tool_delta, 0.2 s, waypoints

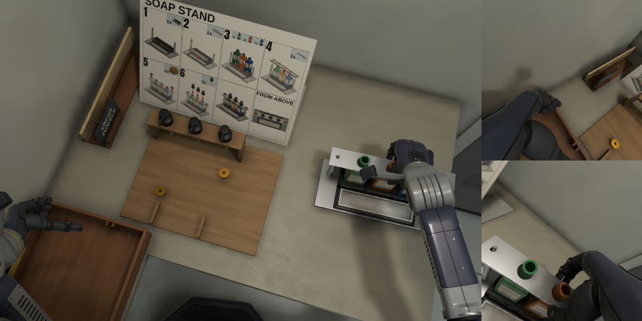R 334 938 331, 1 100 3, 24 -3 97, 39, tips 15 19 124, 24 72 126, 7 73 125, -10 43 56, -22 42 51. L -375 875 211, 59 75 30, 75 -39 -53, 96, tips 15 12 123, 21 -106 124, 4 -106 125, -13 -107 122, -28 -104 102. Base. Camera 1072, -1 94 35, 100 1 0

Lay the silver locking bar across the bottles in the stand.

R500500501500500500486t500502500i500499500m500499500r500500500l501499500 L500500500 B500500500
